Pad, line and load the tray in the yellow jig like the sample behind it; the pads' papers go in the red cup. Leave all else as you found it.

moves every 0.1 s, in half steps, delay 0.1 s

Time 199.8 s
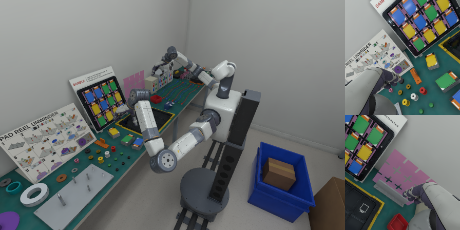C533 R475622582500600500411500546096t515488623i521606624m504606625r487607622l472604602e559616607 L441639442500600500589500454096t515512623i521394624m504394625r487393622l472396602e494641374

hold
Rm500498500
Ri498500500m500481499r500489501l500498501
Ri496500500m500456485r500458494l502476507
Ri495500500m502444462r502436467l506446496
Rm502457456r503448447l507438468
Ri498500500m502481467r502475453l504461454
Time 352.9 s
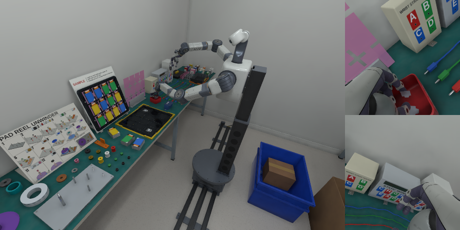C533 R510630684500600500429500571031t515524624i523570625m506570626r490540566l479539560e610576682 L466700630509599511575500434000t517456620i521427625m506457574r490460566l479461559e523646539

Lt503487492
Lt502487491
Lt502489493
hold
Lt501494497
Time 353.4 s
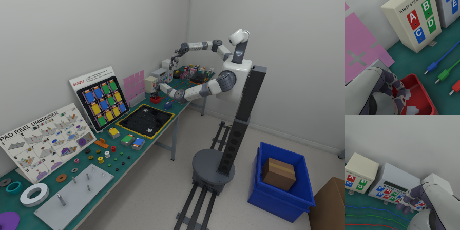C533 R510630684500600500429500571031t515524624i523570625m506570626r490540566l479539560e610576682 L466700630509599511575500434000t521437610i521428625m506457574r490460566l479461559e523646539

Lt501494497
Lt501495498
Lt500495498
Lt500491492i501503500
Lt502489489
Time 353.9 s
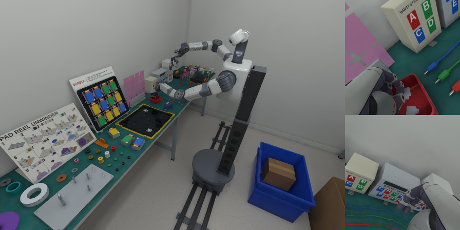C533 R510630684500600500429500571031t515524624i523570625m506570626r490540566l479539560e610576682 L466700630509599511575500434000t522431608i521426626m506456575r490460566l479461559e523646539

Lt502490490
Lt502491492
Lt501493494i500504500
Lt500496497
Lt500499498
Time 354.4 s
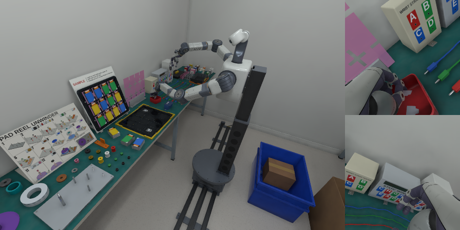C533 R510630684500600500429500571031t515524624i523570625m506570626r490540566l479539560e610576682 L466700630509599511575500434000t523427604i522424626m506456575r490460566l479461559e523646539

Lt500500499
hold
hold
hold
Lt498505503i499504499
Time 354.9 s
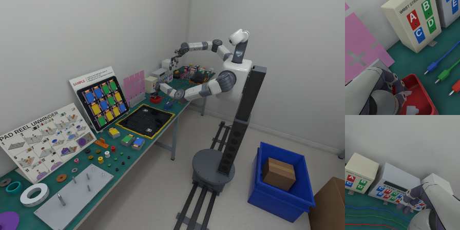C533 R510630684500600500429500571031t515524624i523570625m506570626r490540566l479539560e610576682 L466700630509599511575500434000t523429605i522425626m506457574r490459566l479461559e523646539

Lt497510508i499503499
hold
Lt498509506
Lt499508504
Lt499508504
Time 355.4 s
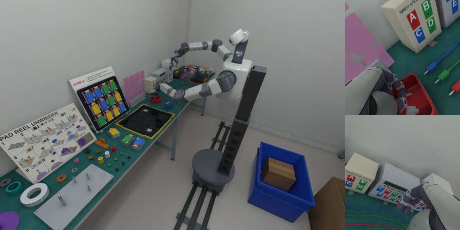C533 R510630684500600500429500571031t515524624i523570625m506570626r490540566l479539560e610576682 L466700630509599511575500434000t520440613i521427625m506457574r490459566l479461559e523646539

Lt499508504
Lt498511505
Lt498513505
Lt497514506
Lt497514505
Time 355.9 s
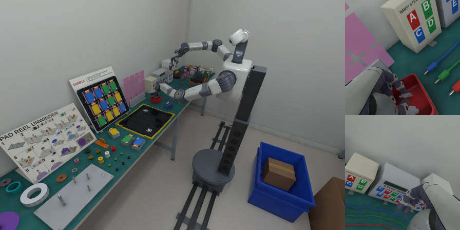C533 R510630684500600500429500571031t515524624i523570625m506570626r490540566l479539560e610576682 L466700630509599511575500434000t518457621i521427625m506457574r490459566l479461559e523646539

Lt498513503
Lt498510502
Lt499505501i501503501
Li501507499
hold
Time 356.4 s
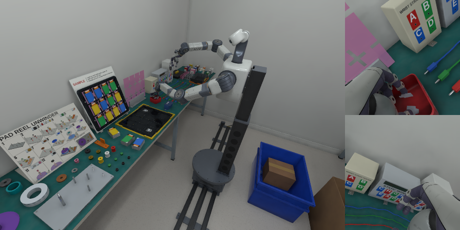C533 R510630684500600500429500571031t515524624i523570625m506570626r490540566l479539560e610576682 L466700630509599511575500434012t515471625i522430626m506457574r490459566l479461559e523646539

Lt500499500i500506499
Li500506499
Li499506498
Li499506498
Li499506498
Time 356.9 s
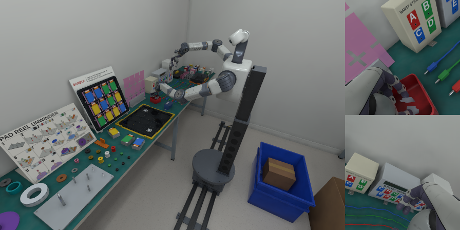C533 R510630684500600500429500571031t515524624i523570625m506570626r490540566l479539560e610576682 L466700630509599511575500434007t515470625i522439623m506457574r490459566l479461559e523646539

Li500506498
Li500506498
Li500506498
Li499505498
Li499505498
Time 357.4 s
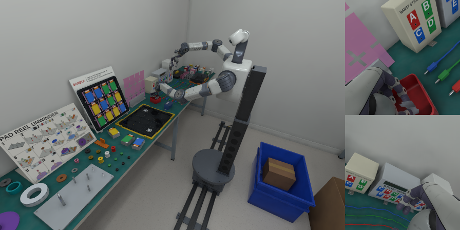C533 R510630684500600500429500571031t515524624i523570625m506570626r490540566l479539560e610576682 L466700630509599511575500434002t515470625i521448620m506457574r490459566l479461559e523646539

Li499505498
Li500504498
Li500504498
Li500504498
Li500504499
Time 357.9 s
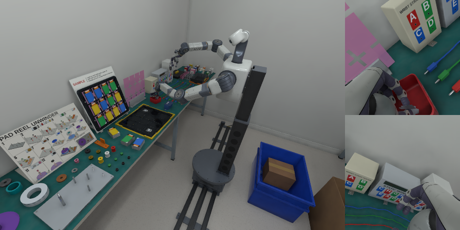C533 R510630684500600500429500571031t515524624i523570625m506570626r490540566l479539560e610576682 L466700630509599511575500434000t515469625i520455617m506457574r490459566l479461559e523646539

Li500503499
Li499504499
Li499504498
Li499504497
Lt500501500
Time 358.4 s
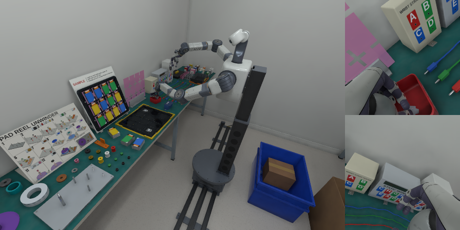C533 R510630684500600500429500571031t515524624i523570625m506570626r490540566l479539560e610576682 L466700630509599511575500434000t515470625i520460615m506457574r490459566l479461559e523646539

Lt500502500i500502498
Lt501502500
hold
Li500501499
Lt501498500i500502499
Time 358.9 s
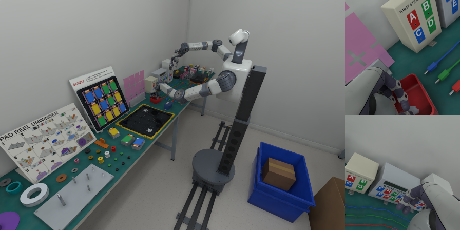C533 R510630684500600500429500571031t515524624i523570625m506570626r490540566l479539560e610576682 L466700630509599511575500434000t515473625i520462614m506457574r490459566l479461559e523646539

Lt500497500
Lt500496500i500502499
Lt500496500
hold
Lt501496499
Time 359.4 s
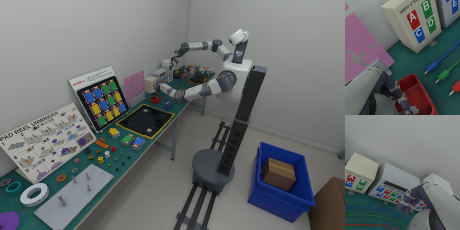C533 R510630684500600500429500571031t515524624i523570625m506570626r490540566l479539560e610576682 L466700630509599511575500434000t515472625i520462614m506457574r490459566l479461559e523646539

hold
hold
L495500504
L491498508
L488496513
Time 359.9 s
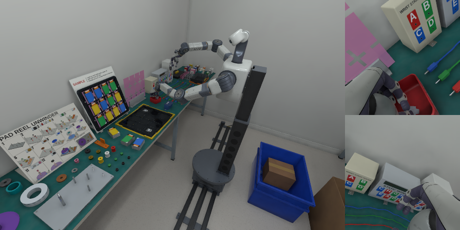C533 R510630684500600500429500571031t515524624i523570625m506570626r490540566l479539560e610576682 L466700631509599511575500434000t515471625i520462614m506457574r490459566l479461559e523645540

L489498512t502497499
L492500507
hold
hold
L500500500
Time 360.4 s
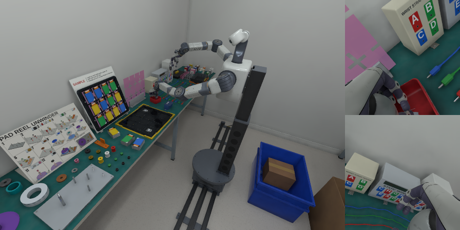C533 R510630684500600500429500571031t515524624i523570625m506570626r490540566l479539560e610576682 L464700632509599511575500434000t516472625i520462613m506457574r490459566l479461559e524643543

hold
Li500501498
hold
Lt501496500
Li500501499
Lt501495500
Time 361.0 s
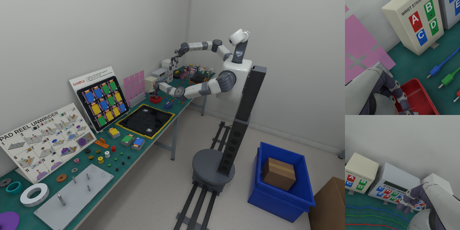C533 R510630684500600500429500571031t515524624i523570625m506570626r490540566l479539560e610576682 L464700633509599511575500434000t516471625i520462613m506457574r490459566l479461559e524643543

Lt501496500i500501498
hold
hold
hold
hold
Lt499511499i500501500
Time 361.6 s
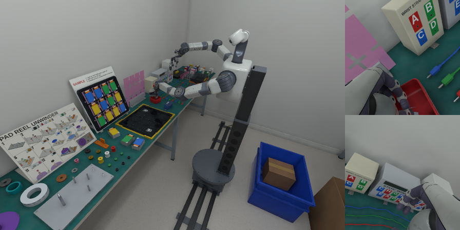C533 R510630684500600500429500571031t515524624i523570625m506570626r490540566l479539560e610576682 L464700633509599511575500434000t516470625i520460613m506457574r490459566l479461559e524643543

Lt500510499i500501500
Lt501511499i500499500
Lt499513499i500499500
Lt499507499
Lt499501500
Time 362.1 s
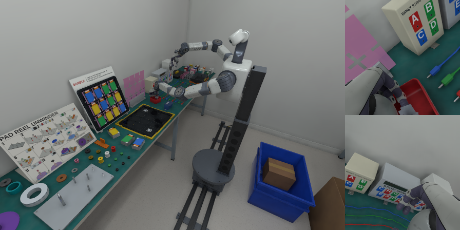C533 R510630684500600500429500571031t515524624i523570625m506570626r490540566l479539560e610576682 L464700633509599511575500434008t516482624i520460612m506457574r490459566l479461559e524643543

Lt499495500
Lt500494500
hold
Lt500497500
hold
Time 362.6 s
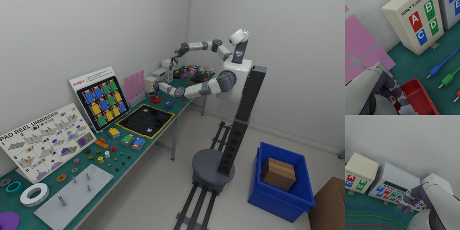C533 R510630684500600500429500571031t515524624i523570625m506570626r490540566l479539560e610576682 L464700633509599511575500434007t515481624i520460613m506457574r490459566l479461559e524643543

hold
L500486500t500499500
L502472497
L508470493
L514480488
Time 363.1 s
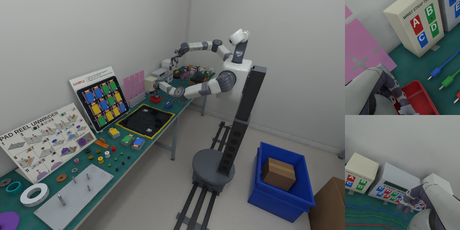C533 R510630684500600500429500571031t515524624i523570625m506570626r490540566l479539560e610576682 L464697632509599511575500434005t515479624i520460613m506457574r490459566l479461559e523643542

L512490491t500499500
hold
L501500498
hold
hold
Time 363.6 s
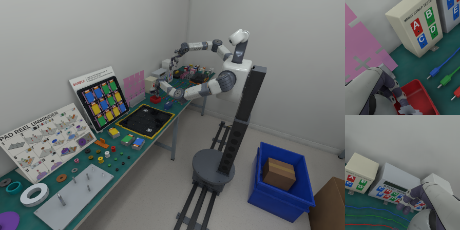C533 R510630684500600500429500571031t515524624i523570625m506570626r490540566l479539560e610576682 L466695631509599511575500434005t515478624i520460613m506457574r490459566l479461559e522644538

L500500500
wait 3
Li500497502m500501500
Lm500500502
hold
Li500497502
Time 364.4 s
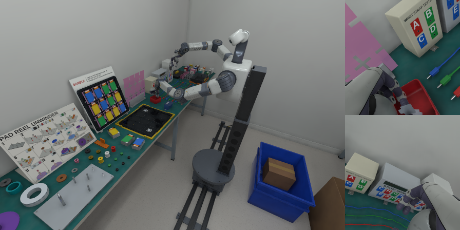C533 R510630684500600500429500571031t515524624i523570625m506570626r490540566l479539560e610576682 L466695631509599511575500434005t515478624i520458614m506457574r490459566l479461559e522645538

Lm499500502
Li500497501m499500502
Li500497501
Li500497501m500499502
hold
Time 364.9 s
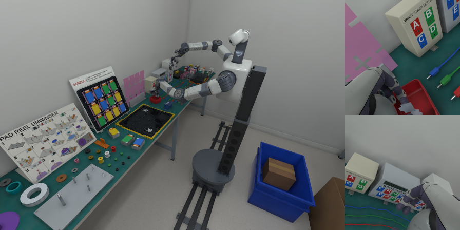C533 R510630684500600500429500571031t515524624i523570625m506570626r490540566l479539560e610576682 L466695631509599511575500434008t515478624i520454616m505457578r490459566l479461559e522644538

Li500498501m500499502
Lm500499502
hold
Li500499501m500499502
Lt500501500i501498502m500497507
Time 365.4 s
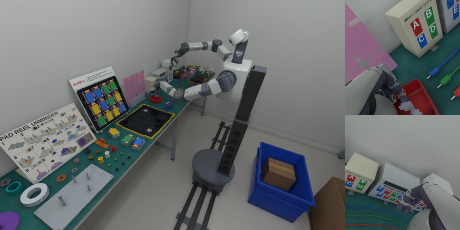C533 R510630684500600500429500571031t515524624i523570625m506570626r490540566l479539560e610576682 L466695631509599511575500434009t515478624i520452617m505455580r490459566l479461559e522645538

Li501498502
Li501497502m500496507
Li500497502m500496507
Li500498502m500495506
Li500498502m500495506
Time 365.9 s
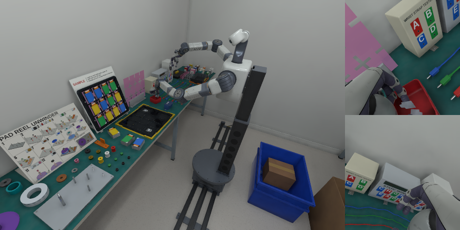C533 R510630684500600500429500571031t515524624i523570625m506570626r490540566l479539560e610576682 L466695631509599511575500434015t515479624i521448620m505450591r490459566l479461559e522645538

Li500498502m500495506
Li500497502m500496505
Li500497502m500497505
Li500497502m500498504
Li500501501m500502503
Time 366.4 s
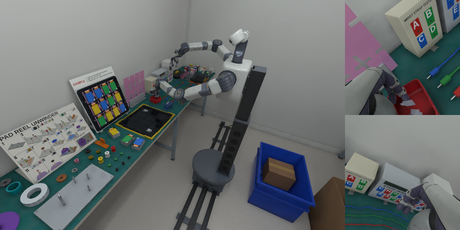C533 R510630684500600500429500571031t515524624i523570625m506570626r490540566l479539560e610576682 L466695631509599511575500434020t515479624i521444624m505444599r490459566l479461559e522645538

Li500498501m500505501
Li500498501m500499504
Lm500497504
Lm499495505
Lm499497504
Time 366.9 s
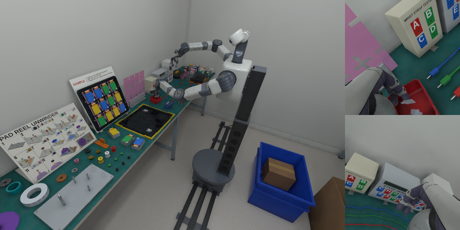C533 R510630684500600500429500571031t515524624i523570625m506570626r490540566l479539560e610576682 L466695631509599511575500434022t515479624i521441625m505444605r490459566l479461559e522645538

Lm500498504
Lm500499503
Lm500499503
Lm500498503
Lm500498503
Lm500498503
Lm500498503
Lm500498503
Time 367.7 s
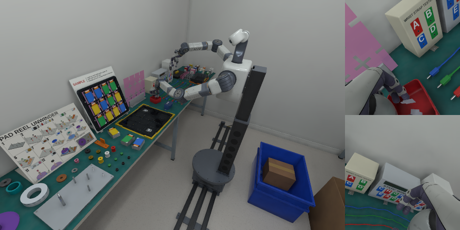C533 R510630684500600500429500571031t515524624i523570625m506570626r490540566l479539560e610576682 L466695631509599511575500434025t515479624i521441625m505438615r490459566l479461559e522645538

Lt501492500m500506501
Lt501490500m500504502
Lm500503502
Lm500498503
Lm500498503
Lm500497503
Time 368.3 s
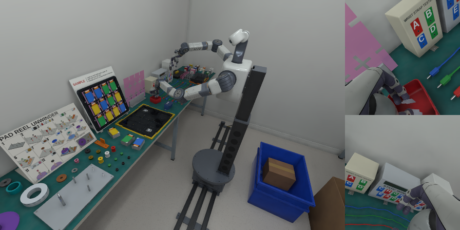C533 R510630684500600500429500571031t515524624i523570625m506570626r490540566l479539560e610576682 L466695631509599511575500434014t517469624i521441625m505441618r490459566l479461559e522645538

Lm500498503
Lm500497503
Lm500498503
Lm500497503
Lm500497503
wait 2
Lt500493501m499506501
hold
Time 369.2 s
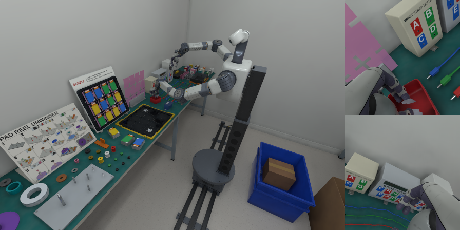C533 R510630684500600500429500571031t515524624i523570625m506570626r490540566l479539560e610576682 L466695631509599511575500434017t517469624i521441625m504434625r490459566l479461559e522645538

Lt500494500
Lm500506499
hold
hold
hold
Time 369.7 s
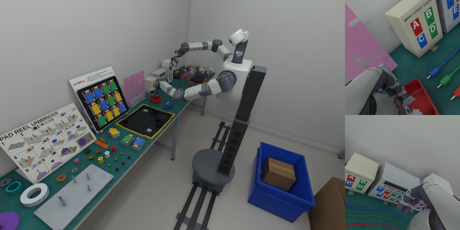C533 R510630684500600500429500571031t515524624i523570625m506570626r490540566l479539560e610576682 L466695631509599511575500434005t517462624i521441625m504444625r490459566l479461559e522645538

hold
hold
Lt501495499m501504498
hold
Lm500503499
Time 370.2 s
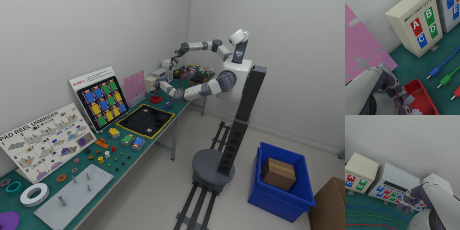C533 R510630684500600500429500571031t515524624i523570625m506570626r490540566l479539560e610576682 L466695631509599511575500434002t517460624i521441625m504446624r490459566l479461559e522645538

hold
hold
Li500499500
hold
hold
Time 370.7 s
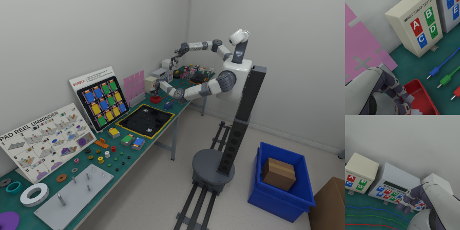C533 R510630684500600500429500571031t515524624i523570625m506570626r490540566l479539560e610576682 L466695631509599511575500434000t518458624i521440625m504447624r490459566l479461559e522645538

hold
hold
Li500495500
hold
Li499495500
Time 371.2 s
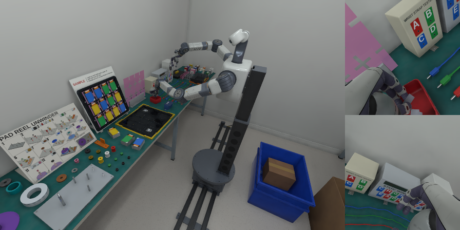C533 R510630684500600500429500571031t515524624i523570625m506570626r490540566l479539560e610576682 L466695631509599511575500434000t518458623i521439625m504447624r490459566l479461559e522645538

Li499495500
Li500496500
Li501499500
Li501502500
hold
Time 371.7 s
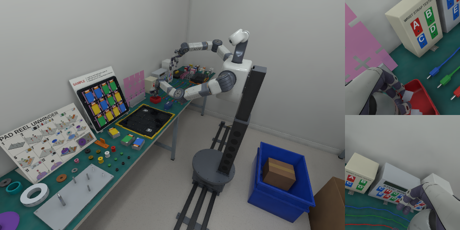C533 R510630684500600500429500571031t515524624i523570625m506570626r490540566l479539560e610576682 L466695631509599511575500434002t518457623i521433625m504448624r490459566l479461559e522645538

hold
hold
hold
hold
L508496493e494500485
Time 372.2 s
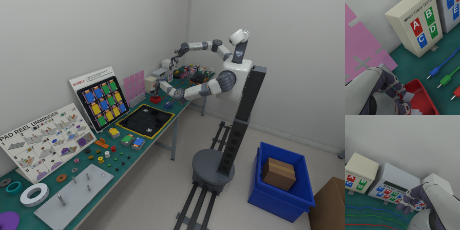C533 R510630684500600500429500571031t515524624i523570625m506570626r490540566l479539560e610576682 L466695631509599511575500434001t518457623i521435625m504448624r490459566l479461559e522645538

L516492485
L522492481
L522492481
L514494488
hold
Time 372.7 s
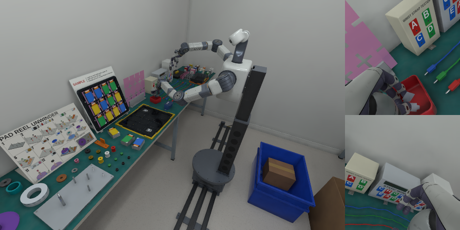C533 R510630684500600500429500571031t515524624i523570625m506570626r490540566l479539560e610576682 L470693627509599511575500434001t518457623i521435625m504448624r490459566l479461559e521647533

hold
hold
Lt500501501i500498501
Lt499513503i500488502m500492502
Lt498532504i501474502m500476505
Lt498546500i502469500m501462504
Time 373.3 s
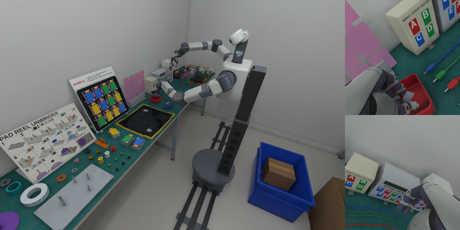C533 R510630684500600500429500571031t515524624i523570625m506570626r490540566l479539560e610576682 L470693627509599511575500434006t517460625i521431626m504446624r490459566l479461559e521647532

Lt498543497i502472497m502455499
Li502483496
Lm502482497
hold
Li500498499
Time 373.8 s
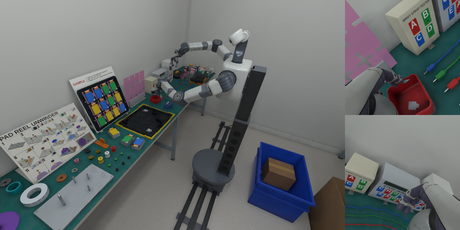C533 R510630684500600500429500571031t515524624i523570625m506570626r490540566l479539560e610576682 L470693627509599511575500434096t515511623i524396625m506394626r490459566l479461559e521647532

L499500502t500485501i500511500m500512499
L495500504t500484501
L494500505t500486501i500509500m500511500
L492500507t500489500i500509499m500512500
L492500507t500487500i500512500m500512500
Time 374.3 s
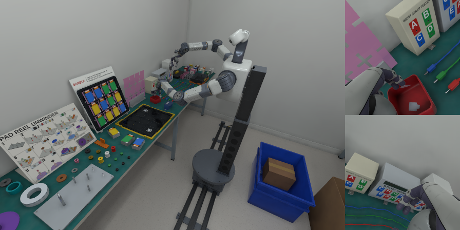C533 R510630684500600500429500571031t515524624i523570625m506570626r490540566l479539560e610576682 L469693628509599511575500434074t515496624i524408626m506406625r490459566l479461559e521646533

L492500507t500487500i500511500m500512500
L492500507t500489500i500512500m500512500
L492500507t500491500i500512500m500512500
L492498507t500491500i500512500m500512500
L492500507t500491500i500512500m500512500
